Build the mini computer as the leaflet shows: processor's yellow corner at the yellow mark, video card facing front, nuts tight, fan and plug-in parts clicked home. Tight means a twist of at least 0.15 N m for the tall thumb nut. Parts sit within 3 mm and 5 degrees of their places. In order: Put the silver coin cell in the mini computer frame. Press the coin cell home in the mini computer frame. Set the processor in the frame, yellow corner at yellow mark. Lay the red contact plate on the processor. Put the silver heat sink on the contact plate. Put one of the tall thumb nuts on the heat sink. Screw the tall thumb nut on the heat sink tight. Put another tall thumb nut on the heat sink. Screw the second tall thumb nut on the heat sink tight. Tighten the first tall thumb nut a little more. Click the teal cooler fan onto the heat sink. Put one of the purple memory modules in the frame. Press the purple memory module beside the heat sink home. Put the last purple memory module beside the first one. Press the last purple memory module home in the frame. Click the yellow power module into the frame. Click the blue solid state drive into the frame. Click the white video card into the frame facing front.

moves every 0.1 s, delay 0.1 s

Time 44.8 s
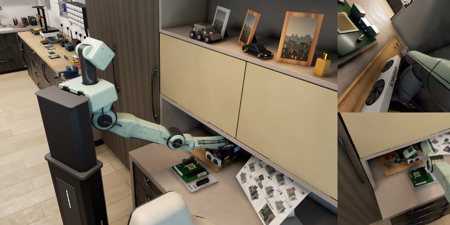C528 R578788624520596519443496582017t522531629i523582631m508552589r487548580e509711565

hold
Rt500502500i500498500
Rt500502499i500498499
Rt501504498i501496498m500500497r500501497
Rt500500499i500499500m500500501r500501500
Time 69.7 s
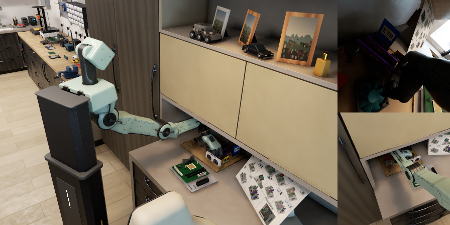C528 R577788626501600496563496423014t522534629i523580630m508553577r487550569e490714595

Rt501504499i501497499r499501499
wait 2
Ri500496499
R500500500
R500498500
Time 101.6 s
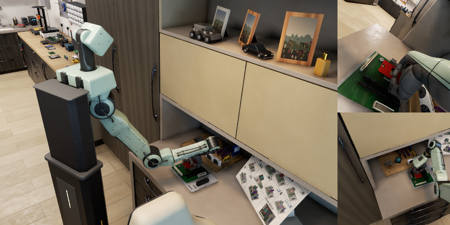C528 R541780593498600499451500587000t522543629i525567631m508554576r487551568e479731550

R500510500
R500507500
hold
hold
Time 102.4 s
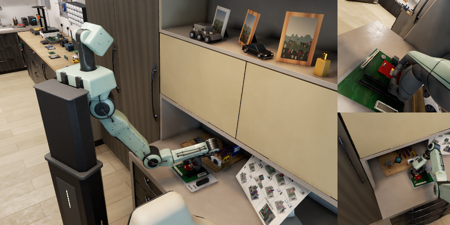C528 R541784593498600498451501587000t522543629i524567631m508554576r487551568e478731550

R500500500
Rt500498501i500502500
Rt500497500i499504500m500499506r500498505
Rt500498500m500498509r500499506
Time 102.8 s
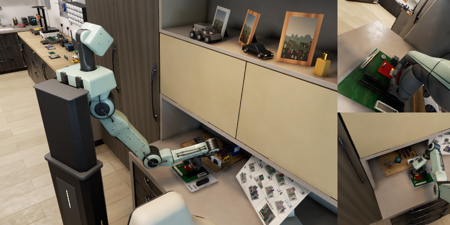C528 R541784593498600498451501587001t522541629i524570631m508553578r487551569e478731550

Rm500498509r500499506
Ri500501500m500500507r500499506
Rm500500503r500499505
R500496500t500501500m500501502r500499503
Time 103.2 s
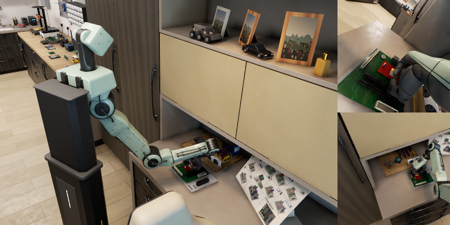C528 R541784593498600498451501587003t522540629i524572631m508552587r487549577e478731550

R500489500
R500484500r500500501
R500483500m500500501
R500487500r500500501
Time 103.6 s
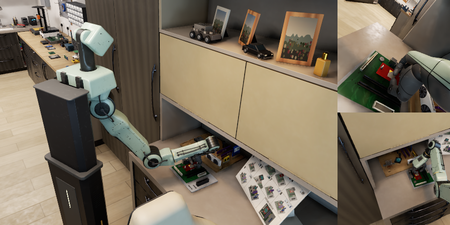C528 R541779593498600498451501587002t522541629i524572631m508552588r487549579e479731550

R500494500
R500499500500500501500
hold
hold
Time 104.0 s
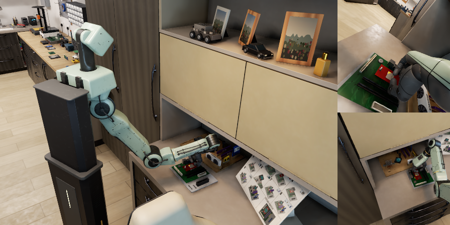C528 R541776593497600498451500587002t522541629i524572631m508552589r487548579e479731550

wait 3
R499495500502500496500
R498489499505500493500
R497487498508500489500
R497486498509500486500
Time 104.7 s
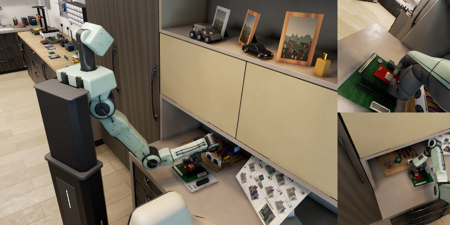C528 R541774593503600502451500587002t522541629i524572631m508552589r487548579e477732549

R496486499507500484500
R496486499506500483500
R497487499507500483500
R498488498507500484500
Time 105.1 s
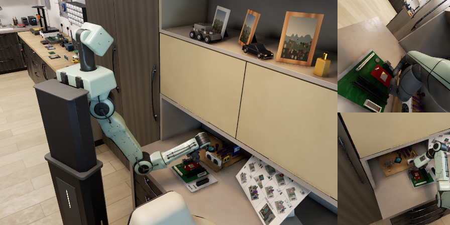C528 R541767593526596513451502587002t522541629i524572631m508552589r487548579e465739546

R498493498508500488500
R499498499508499492500
R500501499505499496500
R500501500
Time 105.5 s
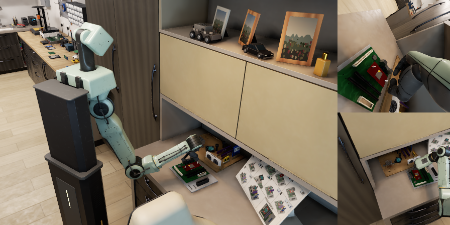C528 R541764593543587523451501587002t522541629i524572631m508552589r487548579e456743542

hold
hold
Rt500499501i499502502
Rt500491509i497512512
Rt500474519i496531519
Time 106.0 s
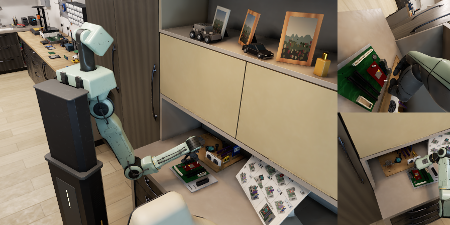C528 R541764593544586525451500587003t522541629i524573631m508552589r487548579e455743542

Rt501456518i496543514
Rt500461509i499536504
Rt497474499
Rt497488497i501507498
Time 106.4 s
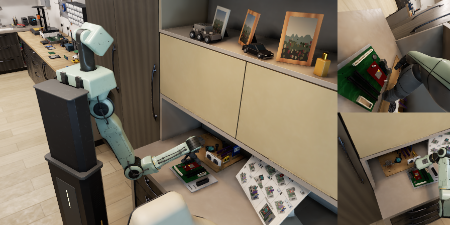C528 R541764593544586525451500587067t523499650i519618650m508552589r487548579e455743542

hold
Rt499498500
hold
hold
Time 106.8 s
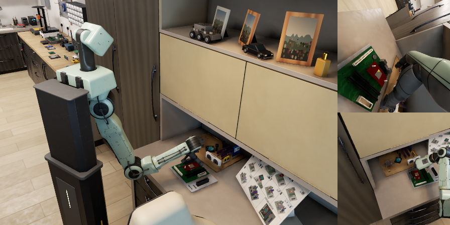C528 R541764593544586525451500587081t520487647i520622650m508552589r487548579e455743542

hold
hold
R500493509501500500500t500503501i500497500
R501487520502500500500t500506501i500493500
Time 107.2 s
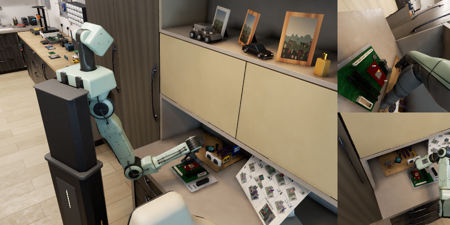C528 R541764593544586525451500587080t520487648i520621650m508552589r487548579e455743542

R503485534504501499500t500509501i500492500
R506487543505501499500t500510500i500493499
R508488548505500499500t500510500i500493500
R509489548505500498500t500510500i500496500
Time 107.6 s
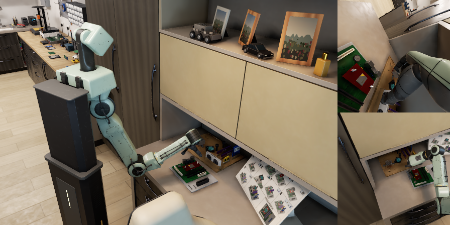C528 R543757609545584529452496587063t520499649i520610650m508552589r487548579e458741546

R508492540505500498500t500505500i500496500
R505495529504500499500t500504500i500497500
R503497516t500504500i500496500
hold
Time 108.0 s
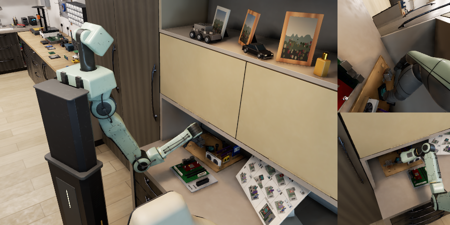C528 R546754625546582534452492587053t520506649i520605650m508552589r487548579e463739552

hold
Rt499500500
Rt500501500
R500505500i499500500e500505500
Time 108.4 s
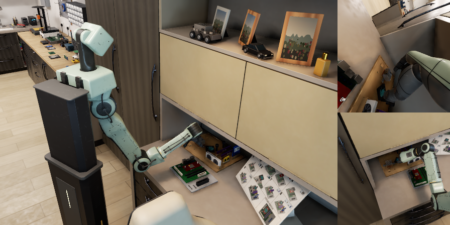C528 R546754625546582534452491587049t519509649i520603650m508552589r487548579e463739552

R500513500t500502500i499498500e500513500
R500521500t500506500i500494500m500500498r500500498e499520500
R500524500t500501500i500501500m499500500r500500501e499522500
R500524500t500499500i500502500r500500501e499522500
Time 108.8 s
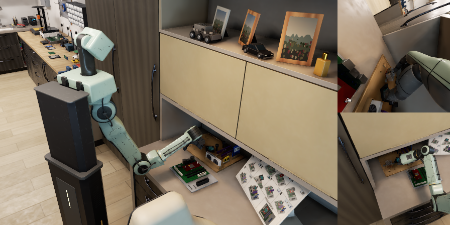C528 R546763625546582534452491587044t520513649i519599650m508552588r487548579e463746552

R500521500e500521500
R500515500e501520501
R500507500
R500501500
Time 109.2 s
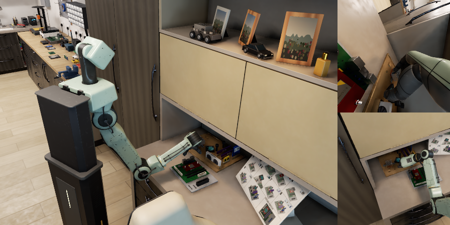C528 R546769625546582534452491587047t520511649i519602650m507552589r487548580e463754552

hold
hold
hold
R502499512
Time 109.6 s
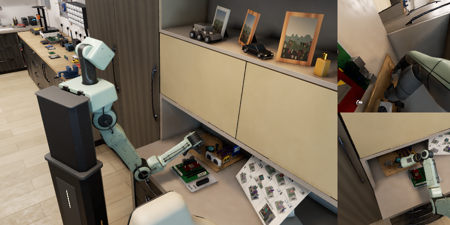C528 R546769625547582534452491587047t520511649i519602650m507552589r487548580e463754552

R505498526501501500500
R508497538
R511496546500501500500
R513495551499502500500
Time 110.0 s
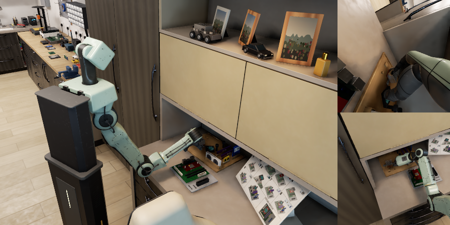C528 R549768638547582534453491588047t520511649i519602650m507552589r487548580e467751557

R513497552497503501500
R512500549494503501500
R511502543492503502500
R508506527494503501500
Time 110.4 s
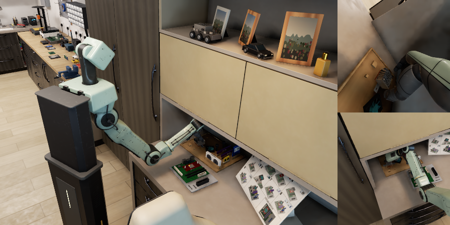C528 R554768659546585526456496590047t520511649i519602650m507552589r487548580e476742570

R504508513497502500500
R501507503
R500502500500500500500
hold
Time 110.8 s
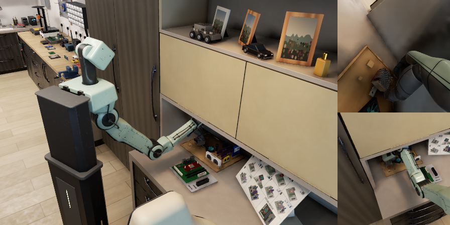C528 R556771664546586521458500591047t520511649i519602650m507552589r487548580e479737577

R500500500
hold
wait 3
R500506501500501500500
R499512501
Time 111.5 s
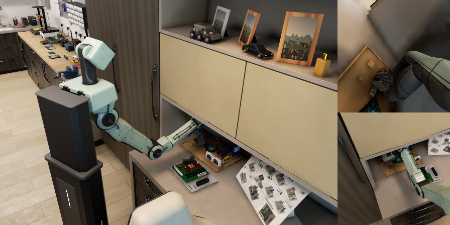C528 R556771664546586521458500591047t520511649i519602650m507552589r487548580e479737577

R499514500
R500512500
R500509500
R500507500
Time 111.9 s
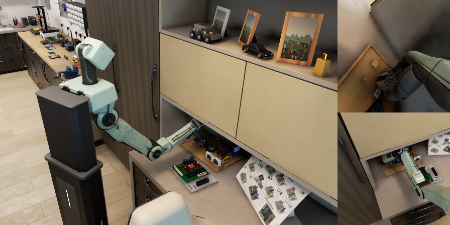C528 R556776664546587520459500591047t520511649i519602650m507552589r487548580e478738576

R500504500
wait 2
Rt500502500
Rt500505500i500496500
hold
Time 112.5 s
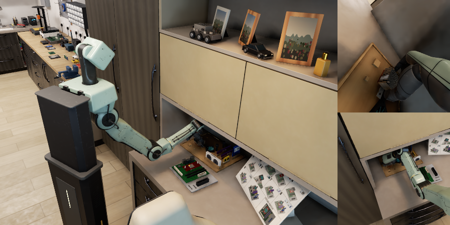C528 R556778664546586520459500591047t519511649i519602650m507552589r487548580e478738576

Rt500504500
Rt500504500i500496500
Rt500504500i500495500
Rt500504500
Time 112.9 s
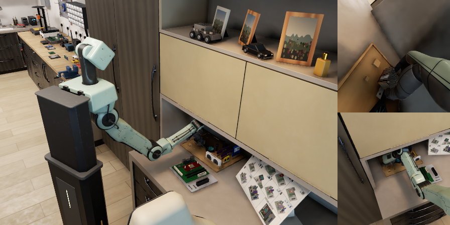C528 R556778664546586520459500591040t519516649i519598650m507552589r487548580e478738576

Rt500499500i500495500
Ri500495500
Ri500494500
Rt500501500i500498500
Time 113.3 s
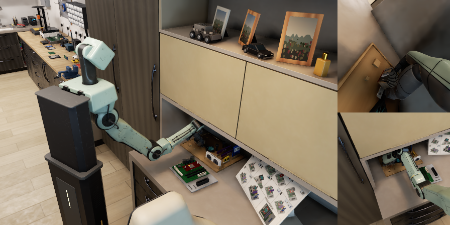C528 R556778664546586520459500591037t519516649i519592650m507552589r487548580e478738576

Rt500510499i501491498m501500499r500500498
Rt501519497i502482496m501500496r500500496
Rt502524496i503477495
Rm500500496r500500496
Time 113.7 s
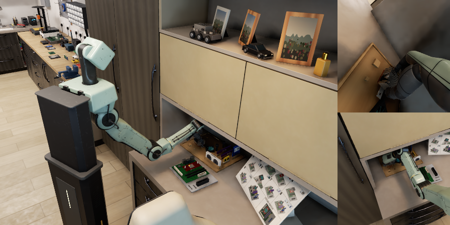C528 R556778664546587520459500591034t519518649i520589650m508552586r487549577e478738576

Rt501524496i503476495m500500496r500500497
Rm500500496r500500497
Rm500500496r500501497
hold
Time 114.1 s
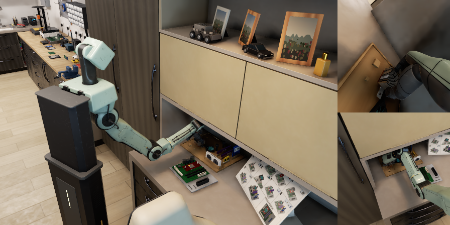C528 R556778664546587520459500591033t519518649i519589650m508552581r487549573e478738576

Rt502524496m500500496r500501497
R499496500
R499491499501501501500m500501498r500501497
R499483493503503503500
